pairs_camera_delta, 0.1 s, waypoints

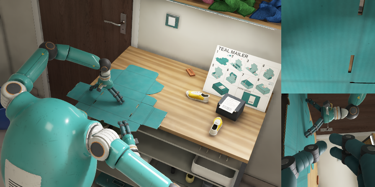R -92 155 1813, -31 -68 67, 7 -72 -69, 3, tips 0 -10 145, 12 10 147, -12 10 147. L -196 22 2112, -2 73 68, -88 -33 33, 126, tips 0 102 125, 12 -103 128, -12 -102 129. Base. Camera 2261, 6 -76 -64

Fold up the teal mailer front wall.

R: position x=-1 y=+9 z=+20 rotation rx=-0.2 ry=-0.2 rz=-0.1 grip=-1 thumb thumb_x=+0 thumb_y=+0 thumb_z=+0 index index_x=+0 index_y=+0 index_z=-1 middle middle_x=+0 middle_y=+0 middle_z=-1 | L: position x=+0 y=+0 z=+3 thumb thumb_x=+0 thumb_y=-2 thumb_z=+2 index index_x=+0 index_y=+5 index_z=+3 middle middle_x=+0 middle_y=-1 middle_z=+0 | base forward=-1 left=+0 turn_left=+0.0
